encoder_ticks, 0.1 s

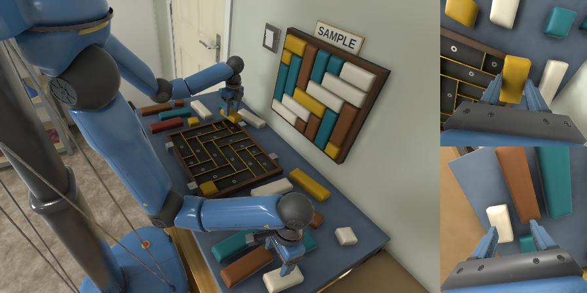R joints 40 12 103 0 -114 -34, 402 -486 69, 2 -1 -100, 10 99 -1, 68. L joints -5 32 76 0 -108 -72, 615 170 90, 0 0 -100, 98 22 0, 48. Torso joints 845. Base. Camera 99 -677 741, 36 66 -66, 89 -45 4
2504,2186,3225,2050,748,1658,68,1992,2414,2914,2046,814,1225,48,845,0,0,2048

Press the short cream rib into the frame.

2529,2229,3167,2046,750,1638,68,1965,2410,2913,2046,818,1155,38,845,0,0,2048
